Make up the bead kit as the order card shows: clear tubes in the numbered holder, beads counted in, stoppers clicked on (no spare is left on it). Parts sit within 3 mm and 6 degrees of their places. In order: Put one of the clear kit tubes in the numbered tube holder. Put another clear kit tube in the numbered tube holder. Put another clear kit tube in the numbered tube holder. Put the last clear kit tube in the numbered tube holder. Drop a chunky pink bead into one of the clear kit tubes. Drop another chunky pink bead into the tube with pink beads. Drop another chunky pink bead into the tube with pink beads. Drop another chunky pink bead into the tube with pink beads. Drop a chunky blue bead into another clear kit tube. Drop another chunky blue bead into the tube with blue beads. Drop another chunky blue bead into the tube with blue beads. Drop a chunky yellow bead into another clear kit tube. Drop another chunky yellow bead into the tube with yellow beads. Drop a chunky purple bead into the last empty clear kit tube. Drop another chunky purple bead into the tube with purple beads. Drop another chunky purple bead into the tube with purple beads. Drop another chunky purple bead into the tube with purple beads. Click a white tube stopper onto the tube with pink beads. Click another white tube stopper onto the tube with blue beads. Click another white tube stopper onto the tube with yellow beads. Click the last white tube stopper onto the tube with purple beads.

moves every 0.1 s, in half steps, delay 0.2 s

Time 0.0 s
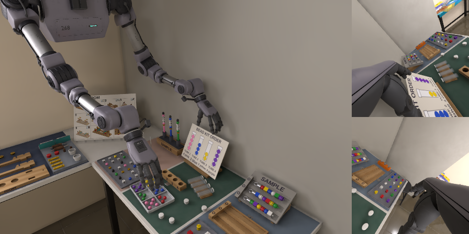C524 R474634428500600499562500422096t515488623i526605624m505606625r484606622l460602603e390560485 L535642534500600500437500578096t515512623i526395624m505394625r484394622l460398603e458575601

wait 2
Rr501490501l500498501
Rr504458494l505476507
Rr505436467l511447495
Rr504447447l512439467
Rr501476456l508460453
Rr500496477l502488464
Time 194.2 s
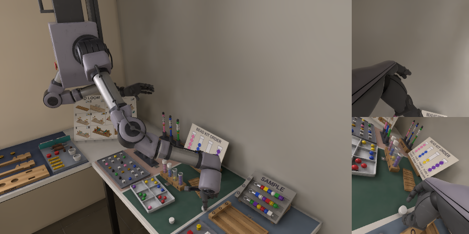C524 R526690453500600500513500599017t514524624i522569625m505543574r489540566l473538559e459599443 L451614598576522438435537433096t515512623i526395624m505394625r484394621l460398603e326611577

R500522502
R498522502
R498518500
R498514500
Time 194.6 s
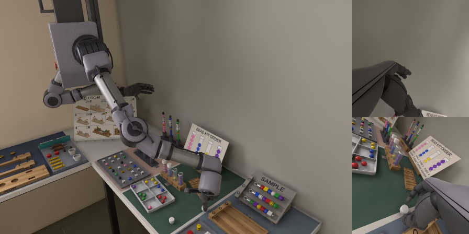C524 R526692453500600500514500599017t514524624i522569625m505543574r489540566l473538559e461600446 L451614598576522438435537433096t515512623i526395624m505394625r484394621l460398603e326611577

hold
hold
hold
hold
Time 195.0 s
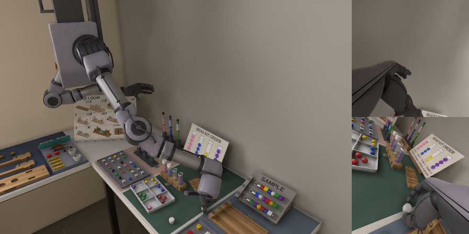C524 R525695453500600500514500599017t514524624i522569625m505543574r489540566l473538559e463601449 L451614598576522438435537433096t515512623i526395624m505394625r484394621l460398603e326611577

hold
Rt501504500i500497500
Rt501505500i500496500
Rt500505500i499496500
Rt500505500i500496500
Rt500504500i500496500
Rt500504500i500495500
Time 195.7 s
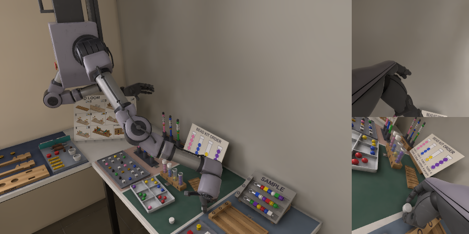C524 R525695453500600500514500599011t515528624i522565625m505543574r489540566l473538559e463601449 L451614598576522438435537433096t515512623i526395624m505394625r484394621l460398603e326611577

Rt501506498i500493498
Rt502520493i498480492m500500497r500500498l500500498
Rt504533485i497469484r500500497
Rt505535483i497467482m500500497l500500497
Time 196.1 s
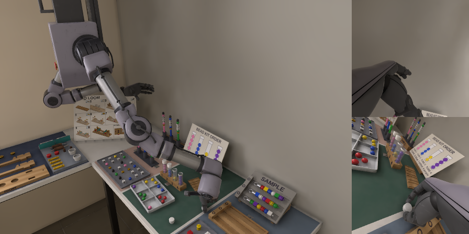C524 R525695453500600500514500599008t515530625i522563626m505543574r489540566l473538559e463601449 L451614598576522438435537433096t515512623i526395624m505394625r484394621l460398603e326611577

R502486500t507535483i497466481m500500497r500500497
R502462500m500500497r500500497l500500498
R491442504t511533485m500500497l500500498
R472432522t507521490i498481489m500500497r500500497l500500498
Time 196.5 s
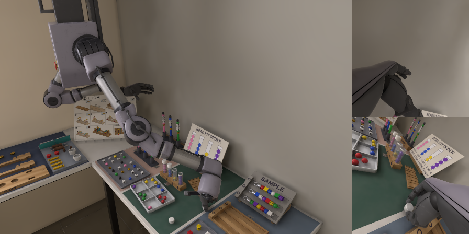C524 R525695453500600500514500599003t510534623i522561625m505543571r489540563l473538557e462601448 L451614598576522438435537433096t515512623i526395624m505394625r484394621l460398603e326611577

R450434544502498500500t503482508i501519509m500500503r500500502l500500502
R444454551t503485508i501515509m500500507r500500506l500500505
R468482532t504489507i501511507
Rt504490504i500506504
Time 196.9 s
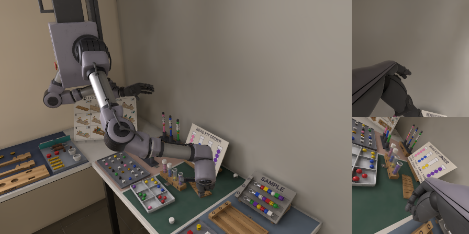C524 R520681457500600499513501599000t511551618i520543619m505543568r489540560l473538555e449595431 L451614598575522438435537434096t515512623i526395624m505394625r484394621l460398603e326611577

Rt504491504i500504504
Rt504495503i500503503
Ri501505503
Rt504497501i500502501m500500498r500500498l500500499
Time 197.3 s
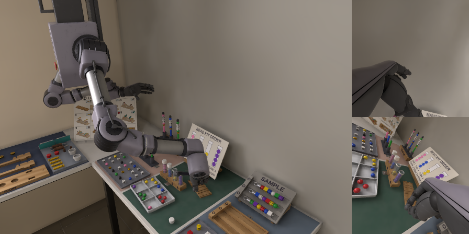C524 R516678461500600500513500599000t511547621i520546623m505543574r489540566l473538560e445592427 L452614598576522438435537433096t515512623i526395624m505394625r484394621l460398603e326611577

Rt503496501i500502501m500500497r500500497l500500498
Rt503495501i500504501m500500498r500500498
Rr500500501
Rt502496501m500500501r500500501l500500501
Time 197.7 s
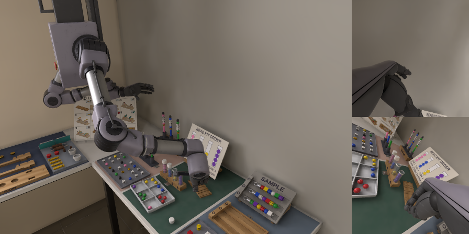C524 R516678461500600500513500599000t511547622i520545624m505544573r489540565l473538559e445592428 L451614598576522438435537433096t515512623i526395624m505394625r484394621l460398603e326611577

hold
Rt502497501
Rt502498501l500500499
Rm500500499r500500499
hold
Rt502497500r500500499
Rt501497500m500500499
hold
Rt501499501i500505502m500500498r500500499l500500499
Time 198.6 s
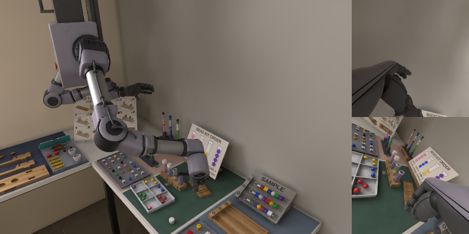C524 R516679461500600500513500599000t510546621i520544623m505544572r489540564l473538558e445592428 L451614598576522438435537433096t515512623i526395624m505394625r484394621l460398603e326611577

R500498500500498500500t501498501i500506502
R502492500500490500500t501491502i501513504m500500501
R504486499500478500500t499481502i502522505m500500503r500500502l500500502
R506480501500468500500t499476501i503527503m500500504r500500503
R504476501500462500500t502483501i502519501
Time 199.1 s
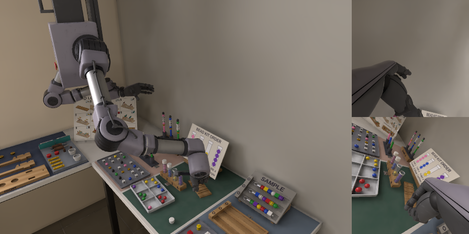C524 R516677461500600500508500600000t509542622i521549625m505543571r489540563l473538557e446592428 L451614598576522438435537433096t515512623i526395624m505394625r484394621l460398603e326611577

R504474501500458500500t503492500i501509498
R506472499500454500500t503498501
R508472498500452502500t502500501i500499499
R506474501498454502500t502501501
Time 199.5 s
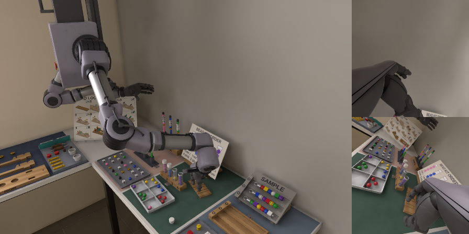C524 R517672461501600500478500598020t511522623i523571627m505543574r489540566l473538559e451593431 L451614598576522438435537433096t515512623i526395624m505394625r484394621l460398603e326611577

R506478501498460500500
R504482499500472500500
R502488500500480502500t501501500
R502494500500488500500
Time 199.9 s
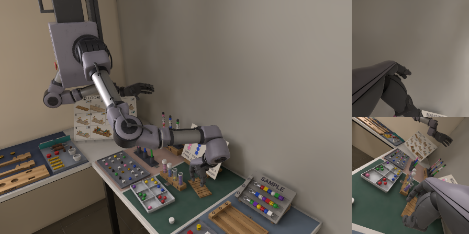C524 R519667461500600500449500586019t513523624i523570626m505544574r489540566l473538559e457595436 L451614598576522438435537433096t515512623i526395624m505394625r484394621l460398603e326611577

R502498502500494500500i500499499
R500498500t501501500
hold
R500500500
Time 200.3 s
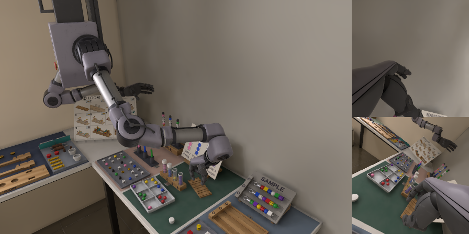C524 R519666461500600500442500581018t514524624i522569626m505544574r489540566l473538559e459596439 L451614598576522438435537433096t515512623i526395624m505394625r484394621l460398603e326611577

R505500503500500498500
R523496509500496492500
R544490521503492485500
R564486531505490478500
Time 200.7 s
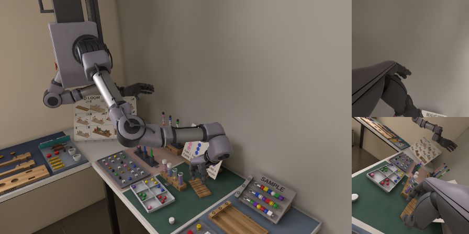C524 R520665461501600500442500581017t515524624i522569625m505544574r489540566l473538559e460596439 L451614598576522438435537433096t515512623i526395624m505394625r484394621l460398603e326611577

R580484538506488472500
R591482541506486470500
R595480543505484468500
R598480544507482466500
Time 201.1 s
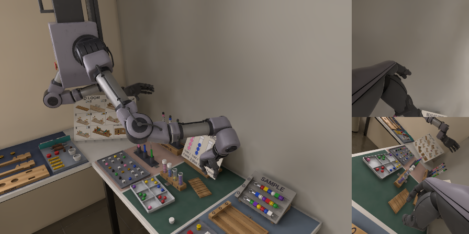C524 R535662468518598505436508576017t515524624i522569625m505544574r489540566l473538559e465597446 L451614598576522438435537433096t515512623i526395624m505394625r484394621l460398603e326611577

R598482544507484466500
R596482545507484466500
R591482541505484468500
R581484535504486472500
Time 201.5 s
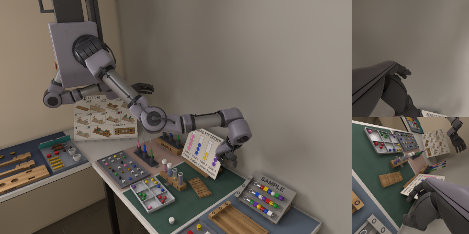C524 R557658479539591514430520569017t515524624i522569625m505544574r489540566l473538559e477596460 L451614598576522438435537433096t515512623i526395624m505394625r484394621l460398603e326611577

R563488527504490479500
R543494517503494485500
R525498511502496489500
hold
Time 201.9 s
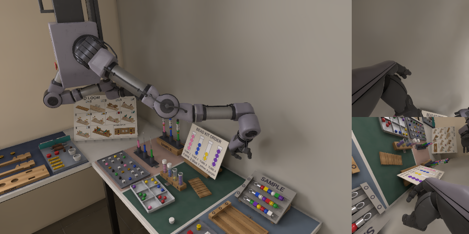C524 R573654486554581522428530563017t515524624i522569625m505544574r489540566l473538559e489587473 L452614598576522438435537433096t515512623i526395624m505394625r484394621l460398603e326611577

hold
hold
hold
R500498500
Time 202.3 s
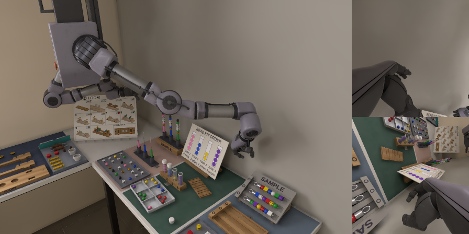C524 R575654487556579523429532562017t515524624i522569625m505544574r489540566l473538559e492585476 L451614598576522438435537433096t515512623i526395624m505394625r484394621l460398603e326611577

R498498502 B501499500
R495500503 B501497500
R495500503 B501496501
R493500504 B501496501
R491500506 B502495501
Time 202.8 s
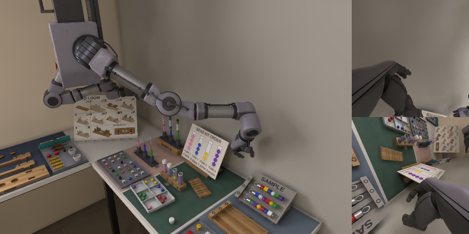C524 R575654487556579523429532562017t515524624i522569625m505544574r489540566l473538559e491586475 L452614598576522438435537433096t515512623i526395624m505394625r484394621l460398603e326611577

R492500508 B502494500
R492500508500502500500 B502493501
R488500509 B502492501
R484502512 B503491501
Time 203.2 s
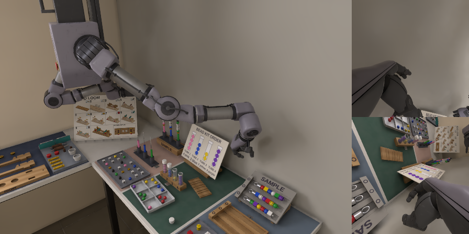C524 R575654487556579523429532562017t515524624i522569625m505544574r489540566l473538559e490590471 L453614596576522438435537433096t515512623i526395624m505394625r484394621l460398603e328611575

R486500511 B503491501
R487500513 B504490501
R485500514 B504489501
R483500514 B504488502
